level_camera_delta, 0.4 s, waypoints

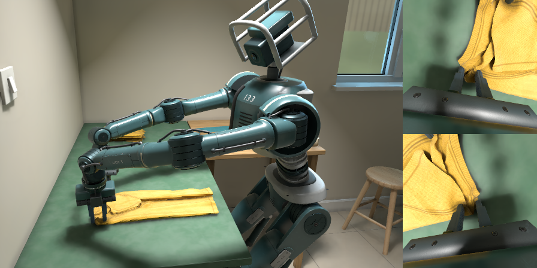R -332 599 1056, 4 99 -16, -100 3 -5, 27. L -304 598 907, -3 99 15, 96 -2 29, 24. Base. Camera 616, 1 33 95, 100 -3 0

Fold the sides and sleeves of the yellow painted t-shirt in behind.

R499503501500501500493 L499502500500500500498 B500500500
